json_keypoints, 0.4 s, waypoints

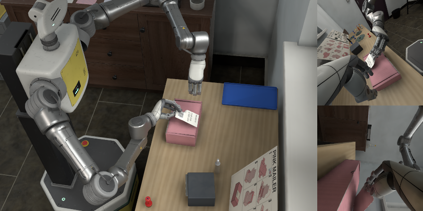R 551 42 863, 84 32 -44, -21 94 28, 0, tips 19 50 132, 25 56 136, 6 51 133, -12 47 129. L 609 167 906, 0 14 -99, -4 99 14, 41, tips 14 -22 134, 25 -79 136, 6 -79 135, -11 -79 131. Base. Camera 777 -1093 2259, -17 63 -76, 98 19 -6
{"right": {"points": [450.2, 3.5, 915.4, 553.0, 32.9, 860.0, 548.7, 51.6, 865.6], "thumb": [18.6, 49.8, 131.6], "index": [25.5, 56.5, 135.5], "middle": [6.0, 51.2, 133.1], "ring": [-11.5, 47.0, 129.4]}, "left": {"points": [608.8, 150.8, 1024.5, 607.7, 197.1, 909.8, 610.1, 137.1, 901.5], "thumb": [13.9, -22.1, 133.9], "index": [24.6, -78.9, 135.6], "middle": [6.4, -79.0, 135.0], "ring": [-11.4, -79.3, 131.2]}, "base": [0.0, 0.0, 0.000]}

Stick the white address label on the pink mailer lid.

{"right": {"points": [435.9, 3.3, 888.6, 542.7, 32.6, 841.2, 538.0, 51.3, 846.4], "thumb": [10.6, 71.7, 120.6], "index": [18.4, 29.5, 119.5], "middle": [6.2, 53.0, 134.3], "ring": [-11.5, 47.6, 129.4]}, "left": {"points": [609.1, 97.0, 1017.1, 608.5, 143.4, 902.4, 609.5, 83.8, 894.1], "thumb": [14.1, -22.1, 133.9], "index": [24.6, -78.7, 135.6], "middle": [6.4, -78.7, 135.0]}, "base": [0.2, 0.1, 0.000]}
